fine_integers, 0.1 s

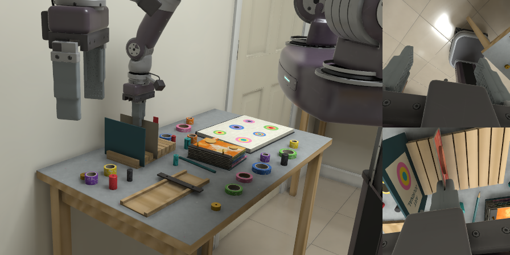R 519 -322 114, 0 1 -100, -46 -89 0, 1. L 466 339 361, 0 0 -100, 0 -100 0, 94. Base. Camera 284 873 515, 6 -95 -32, -99 -8 6
51874,-32206,11397,-30490,7341,48,57,46595,33860,36089,31408,-1,-35,9400,0,0,0

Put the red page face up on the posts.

51870,-32234,12465,-30488,7298,16,0,46562,33868,36104,31407,-1,-16,9400,-2,0,1
